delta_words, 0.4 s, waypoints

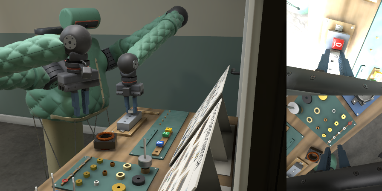R -190 293 828, 0 100 0, -76 0 -66, 18. L -58 429 1218, 5 100 1, 94 -4 -33, 23. Camera 491, 0 29 96, 100 1 0

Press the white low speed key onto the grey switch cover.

R right 0 tipaway 0 L right 1 down 8 tipnear 1 tipleft 3 close 11
